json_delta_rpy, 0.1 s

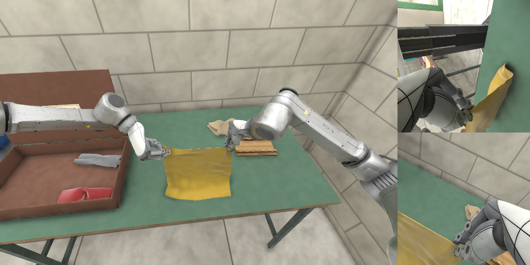R 556 -174 1023, -1 21 -98, 100 0 -1, 0, tips 17 41 135, 27 51 135, 3 51 135, -11 47 60. L 555 57 1021, 18 -79 -59, 96 0 29, 0, tips 18 -45 134, 28 -54 135, 4 -46 133, -11 -47 60. Base. Camera 135 -10 1509, 72 -9 -69, -12 -99 0

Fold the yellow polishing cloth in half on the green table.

{"right": {"position": {"x": 7.8, "y": 0.1, "z": -6.4}}, "left": {"position": {"x": 7.8, "y": -0.2, "z": -6.4}, "rotation": {"roll": 0.0, "pitch": -1.0, "yaw": 0.2}, "thumb": {"thumb_x": 0.0, "thumb_y": 1.0, "thumb_z": 0.0}}}
